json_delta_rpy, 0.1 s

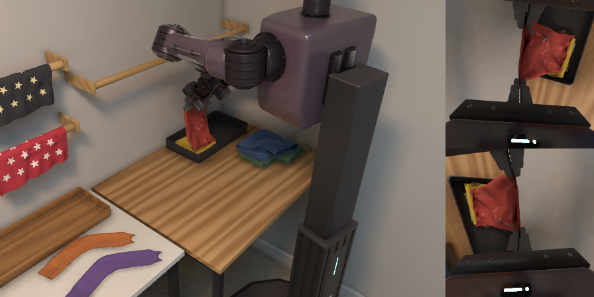R 644 -99 1030, 60 19 -78, 76 16 63, 3. L 619 14 1029, 63 3 -77, -76 -16 -63, 2. Base. Camera -626 895 1822, 63 -55 -54, -64 -77 3

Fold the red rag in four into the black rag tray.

{"right": {"position": {"x": 5.4, "y": 1.5, "z": -6.1}, "grip": 0.00}, "left": {"position": {"x": 5.5, "y": 1.4, "z": -6.1}, "grip": 0.00}}
